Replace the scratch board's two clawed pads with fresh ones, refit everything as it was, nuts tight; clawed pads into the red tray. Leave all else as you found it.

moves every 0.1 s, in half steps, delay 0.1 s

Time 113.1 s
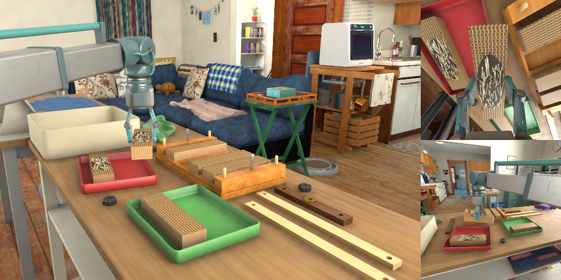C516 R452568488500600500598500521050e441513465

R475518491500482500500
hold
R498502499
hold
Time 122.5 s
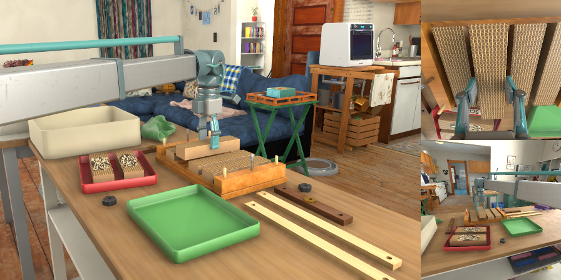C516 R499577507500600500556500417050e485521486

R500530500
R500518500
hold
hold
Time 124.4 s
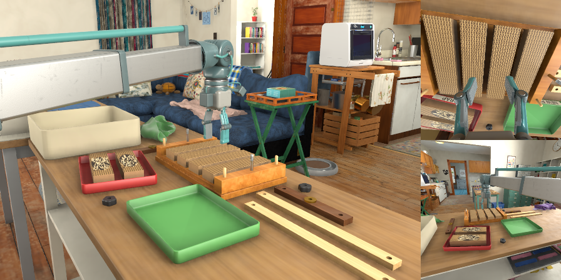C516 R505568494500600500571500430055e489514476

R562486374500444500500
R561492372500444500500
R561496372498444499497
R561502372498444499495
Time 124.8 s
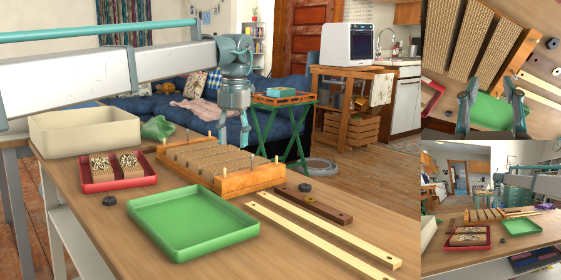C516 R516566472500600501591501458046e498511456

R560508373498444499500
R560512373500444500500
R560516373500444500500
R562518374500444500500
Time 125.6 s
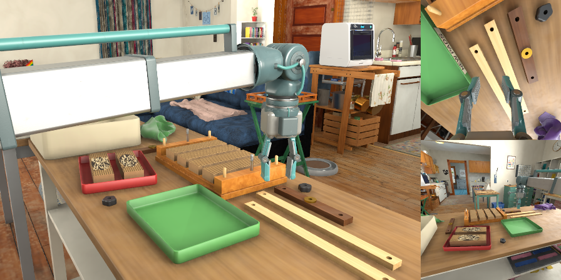C516 R537571427500600500597500524043e516515415

R553552386500450500500
R547558401500456500500
R534560430498468499500
R520554459498480499500
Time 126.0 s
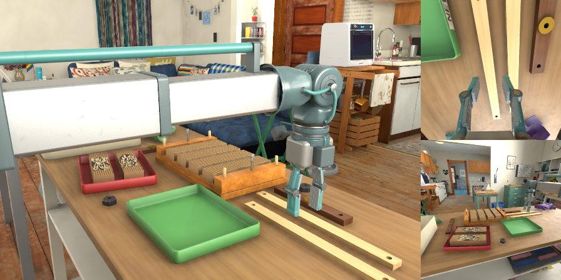C516 R546581408499600500586500551043e524523397

R510534482
hold
hold
hold
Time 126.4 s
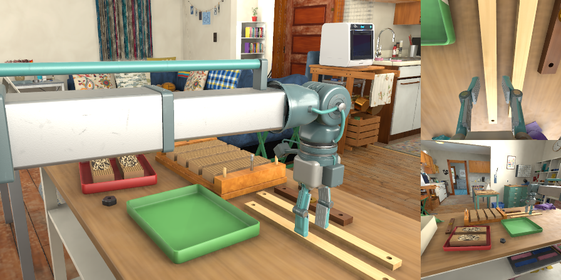C516 R548586404500600500583500556043e526529393

R495512504
R492526510
R492534510
R495530509
R498520504
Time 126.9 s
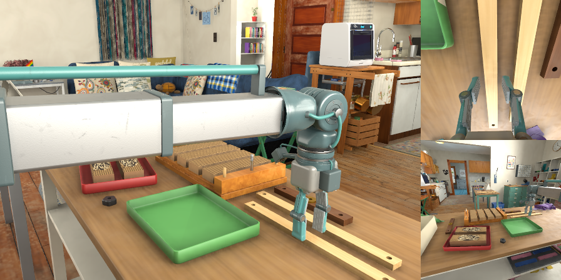C516 R547590405500600500583500556043e525533394

hold
hold
R500500500500500500478
hold
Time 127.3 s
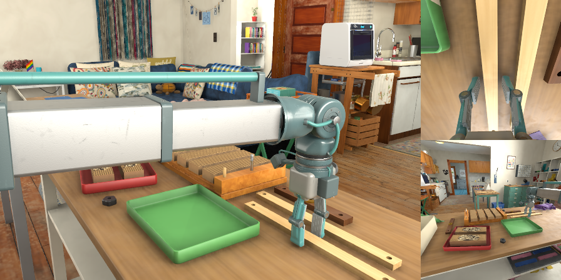C516 R547592406500600500583500556043e525534394

hold
hold
hold
hold
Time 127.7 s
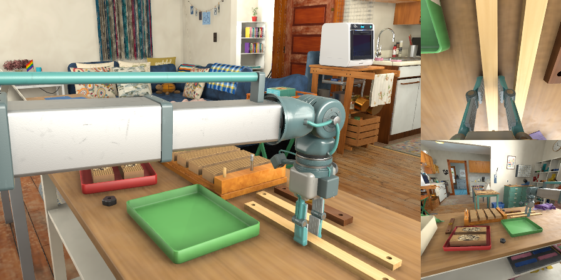C516 R547592406500600500583500556025e525534394

R500500500500500500493
R500500500500500500504
hold
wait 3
R499476502
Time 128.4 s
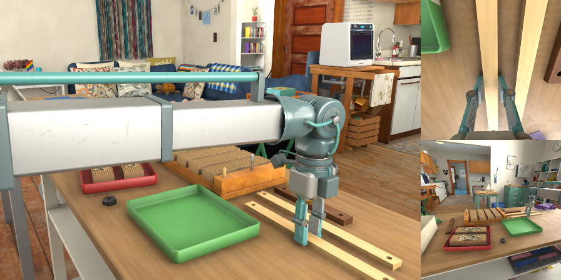C516 R547592406500600500583500556025e525534394

R494448506
R481412526
R464394549
R443394579
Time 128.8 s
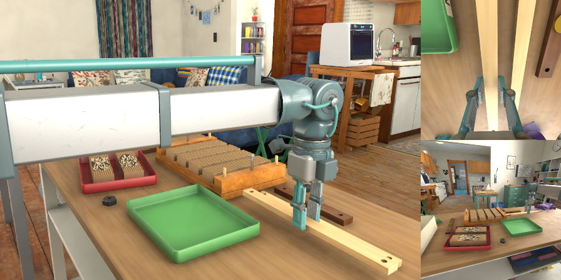C516 R545582408500600500583500556025e524528395

R428408598
R415430613
R411446622
R407462625
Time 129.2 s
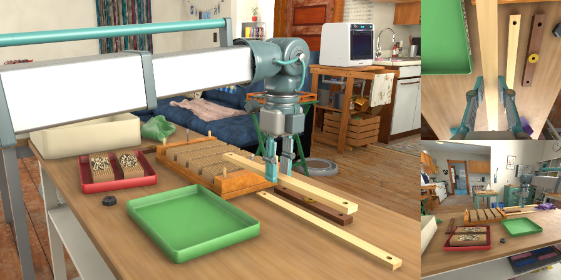C516 R533567425500600499583500556025e514513409

R406472626
R405484628
R404490630
R404496630
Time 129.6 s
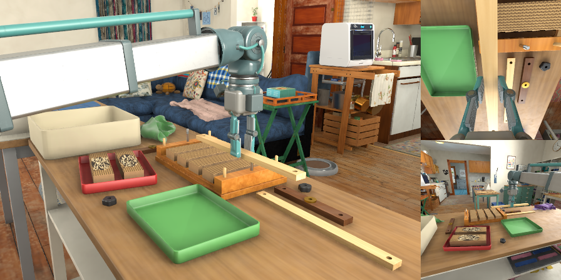C516 R516562448500600499583500556025e500508428

R404502630
R405508628
R408516627
R413524617
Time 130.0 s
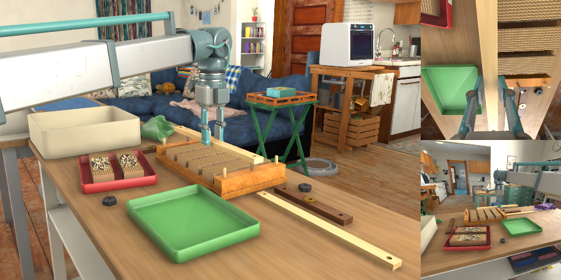C516 R499563471500600499583500556025e485508449

R426532603
R448538570
R472538539
R488528514
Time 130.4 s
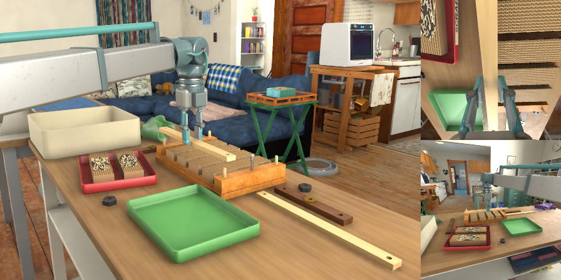C516 R487569488500600499583500556025e473514467

R495514504
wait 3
R500500500
R500504500
R500508500
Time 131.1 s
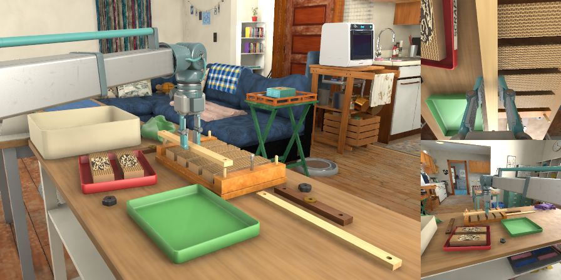C516 R486571488500600500583500556025e473516468

R500510500
R500512500
R500512500
R500514500
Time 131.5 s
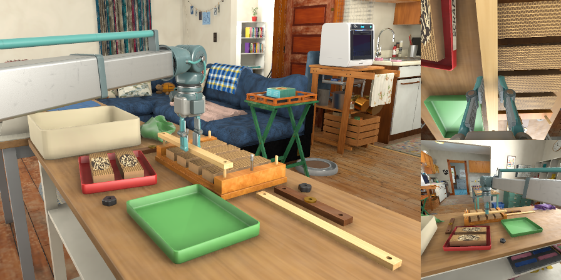C516 R486573488500600500583500556025e473517468

R500514500
R500514500
R500512500
R500512500
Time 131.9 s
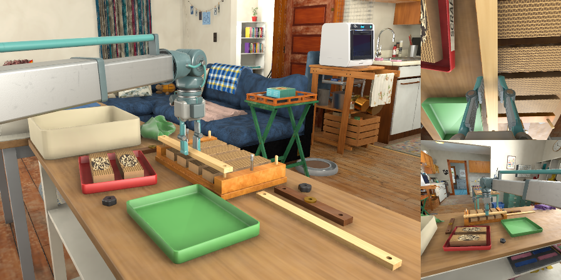C516 R486575488500600500583500556025e473519468

R500514500
R500514500
R500514500
R500512500
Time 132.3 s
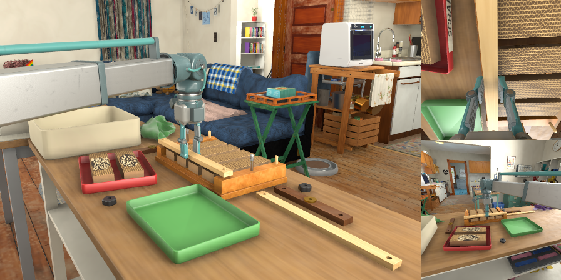C516 R486578488500600500583500556025e473521468

hold
hold
hold
R500500500500500500513
hold
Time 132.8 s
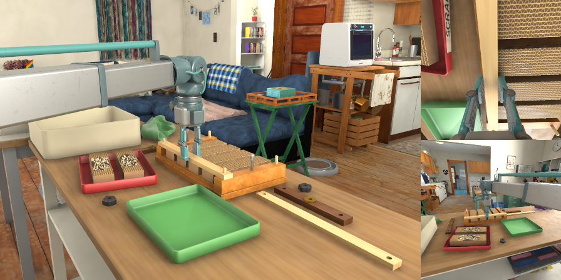C516 R486579488500600500583500556025e473523468

hold
hold
hold
hold
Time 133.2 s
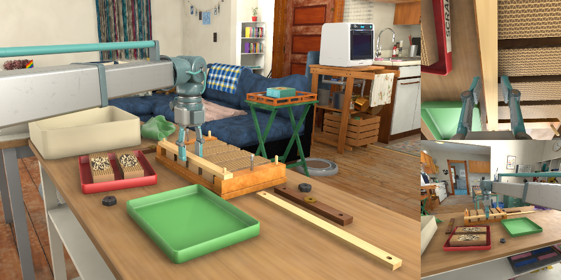C516 R486579488500600500583500556038e473523468

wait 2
R501484498
R505466496
R523456478
R545460456
R573470428
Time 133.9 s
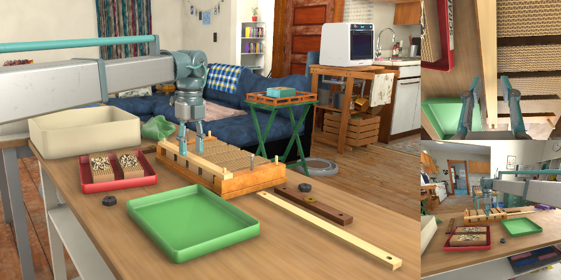C516 R487575487500600500583500556038e474519467

R594478408
R604486397
R607492392500500500503
R607498392
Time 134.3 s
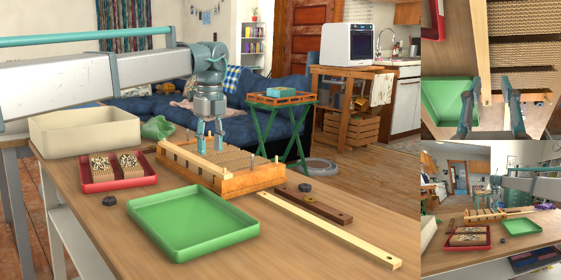C516 R502570473500600500583500556038e487515454

R607502392
R608506395
R608510395
R608514395
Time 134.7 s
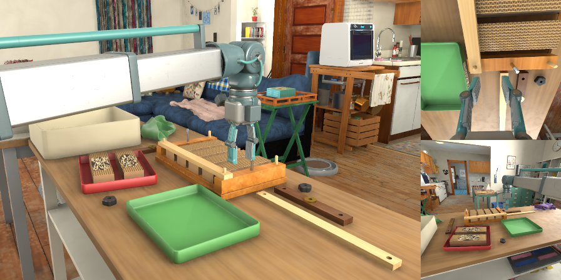C516 R521570454500600500583500556041e503515437

R606520394
R606526394
R602534396
R595546406
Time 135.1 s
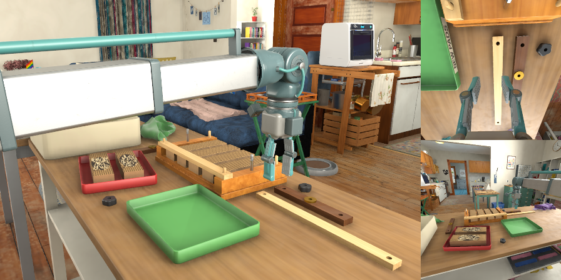C516 R540573435500600500583500556041e520518420

R580556421
R555558446
R531550469
R514530487
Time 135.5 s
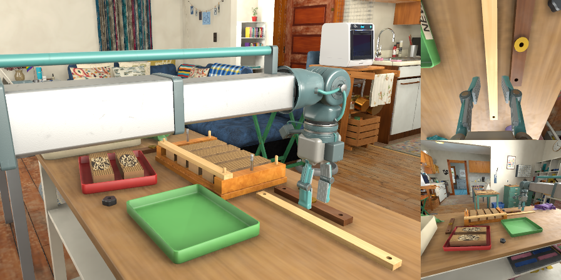C516 R555583420499600500583500556041e534527407

R505514496
hold
hold
hold
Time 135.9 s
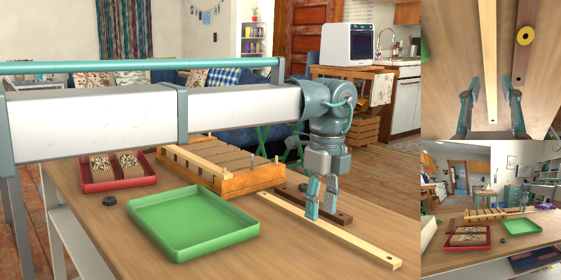C516 R556586419500600500583500556041e535529406

R496514507
R492526510
R492534511
R496530507
R498520504
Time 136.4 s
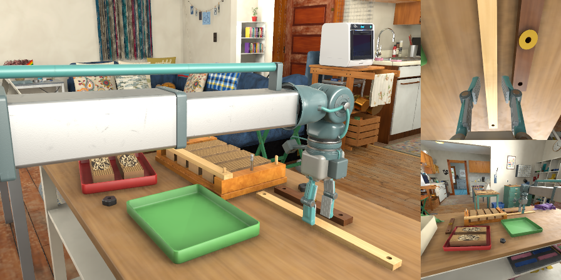C516 R555590420500600500583500556041e534532407

hold
hold
R500500500500500500479
hold
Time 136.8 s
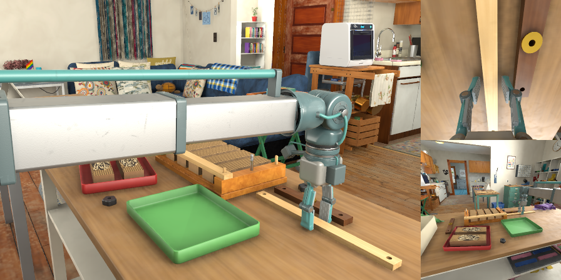C516 R555592421500600500583500556041e534534408

hold
hold
hold
hold
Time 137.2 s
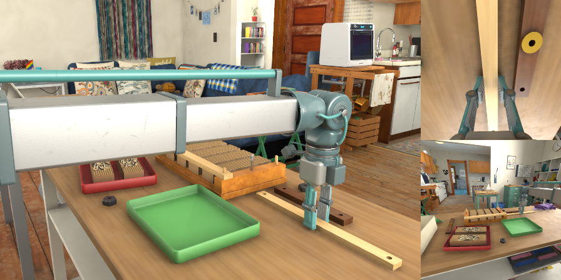C516 R555592421500600500583500556025e534534408

R500500500500500500493
R500500500500500500504
hold
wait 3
R500478500
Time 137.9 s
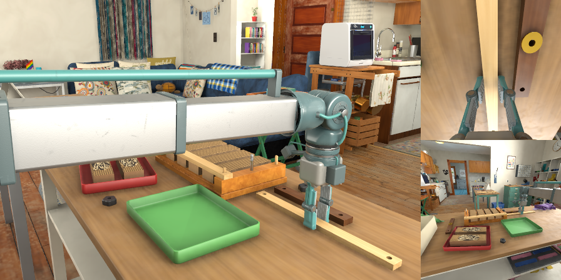C516 R555592421500600500583500556025e534534408

R499452502
R494412511
R490384522
R483368543
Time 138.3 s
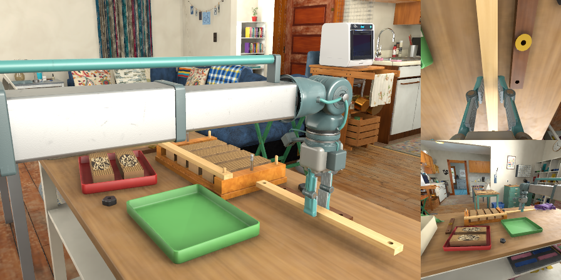C516 R554580422500600500583500556025e533523409

R476372564
R467388589
R460408610
R454432625
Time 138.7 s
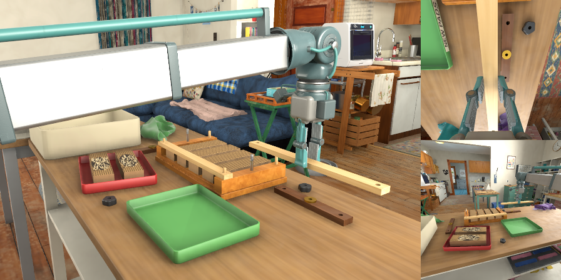C516 R550561433500600500583500556025e530508417

R450452634
R447474640
R447488642
R447502644
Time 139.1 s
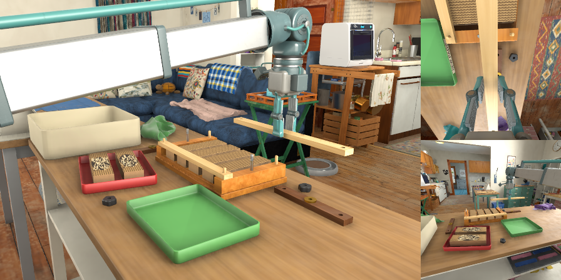C516 R541553457500600499583500556025e524499438

R447512644
R446524641
R447532640
R449540639
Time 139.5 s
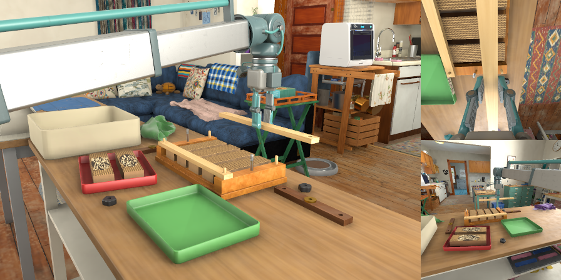C516 R532555482500600499583500556025e516501462

R450546634
R455552621
R461556602
R474554568
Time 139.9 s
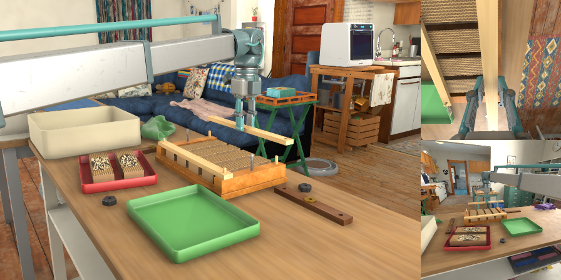C516 R523564505500600499583500556025e509507484

R486544538
R496528511
hold
R500502500
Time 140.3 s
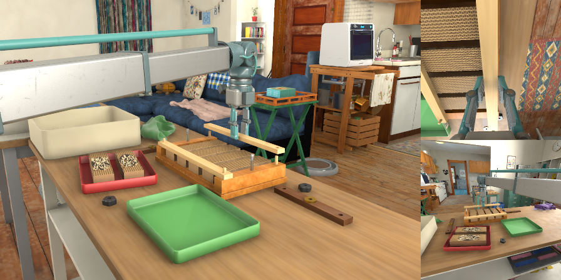C516 R521571512500600500583500556025e506515492

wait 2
R500500500
R500504500
R500508500
R500510500
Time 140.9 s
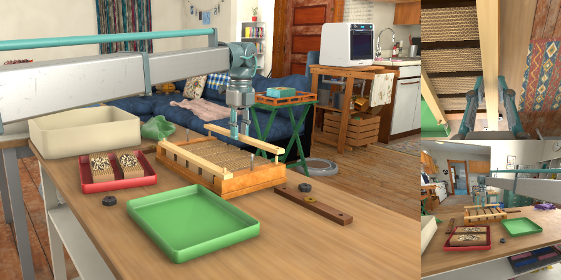C516 R521571512500600500583500556025e506516492

R500512500
R500512500
R500514500
R500514500
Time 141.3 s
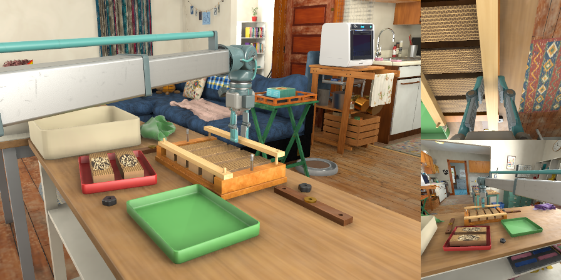C516 R521573512500600500583500556025e506517492

R500514500
R500514500
R500514500
R500514500
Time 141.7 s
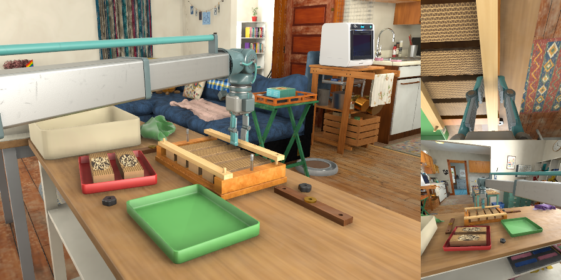C516 R521576512500600500583500556025e506520492

R500514500
R500514500
R498510499
R498506499
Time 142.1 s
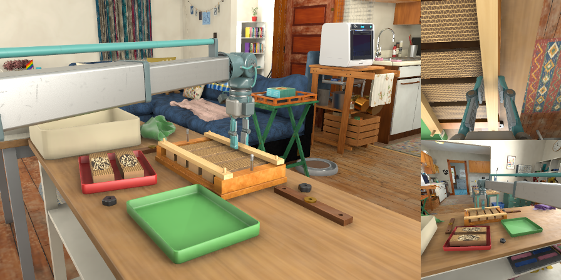C516 R521578512500600500583500556025e506522492

hold
hold
R500502500500498500513
hold
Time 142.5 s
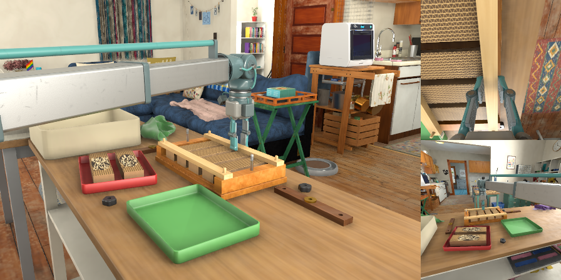C516 R521579512500600500583500556025e506523492

hold
hold
hold
hold
R500482500
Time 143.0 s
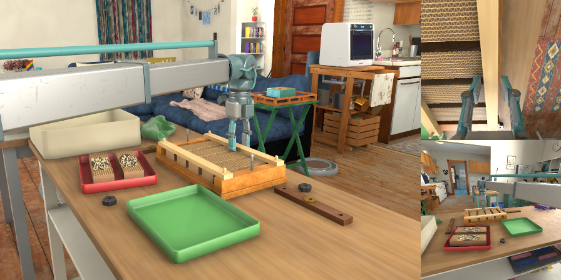C516 R521579512500600500582500557038e506523492

R502466496
R513454475
R528458449
R547466414
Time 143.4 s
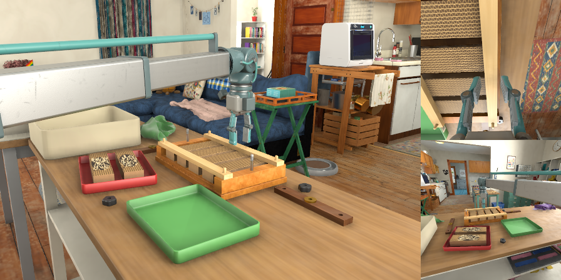C516 R522574510500600500582500557038e507519491

R560474389500500500503
R568484375
R571492370500500500505
R571500370
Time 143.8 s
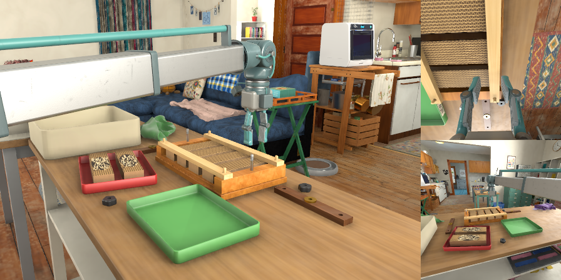C516 R532569491500600500582500557043e515514475

R571504370
R571512370
R571518370
R570526372
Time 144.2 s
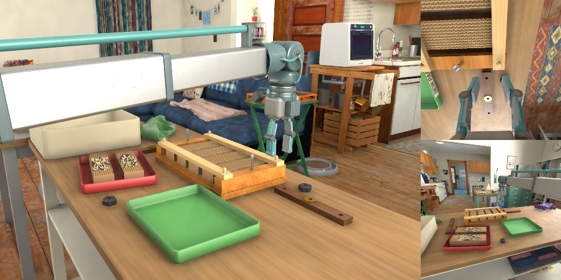C516 R545570468500600500582500557043e525515454

R566534374
R561548388
R552558405
R534558437
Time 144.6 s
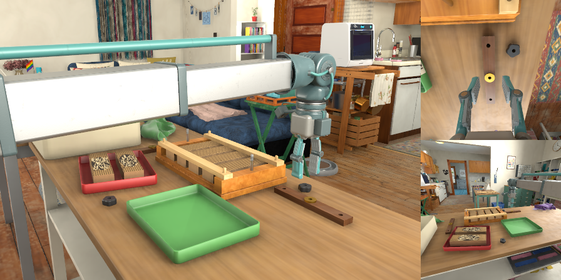C516 R557577447500600500582500557043e535520434

R519550465
R508532486
hold
R500504500500502500500
